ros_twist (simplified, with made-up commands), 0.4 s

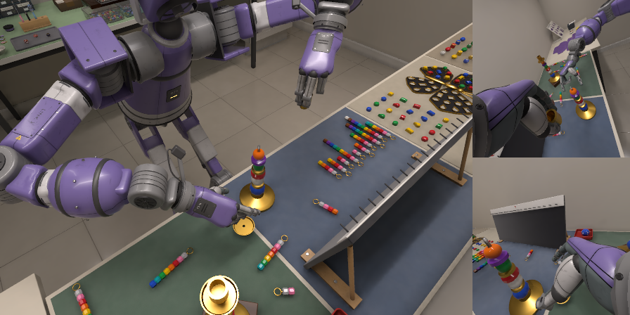R 497 -88 103, -14 69 -71, 98 20 0, 56, tips 15 -2 124, 15 95 126, 6 44 73, -10 40 65. L 471 129 286, 0 0 -100, -51 86 0, 22, tips 15 -28 124, 24 -64 125, 7 -65 126, -11 -43 56. Base. Camera 797 -315 666, -54 40 -74, 62 78 -3

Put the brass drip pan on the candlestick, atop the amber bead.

right_twist: {linear: {x: 0.041, y: -0.067, z: -0.135}, angular: {x: -0.02, y: 0.01, z: -0.05}}
right_gripper: {position: 0.056}
right_thumb: {thumb_x: 0.000, thumb_y: 0.000, thumb_z: 0.000}
right_index: {index_x: 0.000, index_y: 0.000, index_z: 0.000}
right_middle: {middle_x: 0.000, middle_y: 0.000, middle_z: 0.000}
right_ring: {ring_x: 0.000, ring_y: -0.001, ring_z: 0.004}
left_twist: {linear: {x: 0.000, y: 0.000, z: 0.000}, angular: {x: 0.00, y: 0.00, z: 0.00}}
left_gripper: {position: 0.007}
left_thumb: {thumb_x: 0.000, thumb_y: 0.000, thumb_z: 0.000}
left_index: {index_x: 0.000, index_y: 0.000, index_z: 0.000}
left_middle: {middle_x: 0.000, middle_y: 0.000, middle_z: 0.000}
left_ring: {ring_x: 0.000, ring_y: 0.000, ring_z: 0.000}
cmd_vel: {linear: {x: 0.000, y: 0.000}, angular: {z: 0.000}}
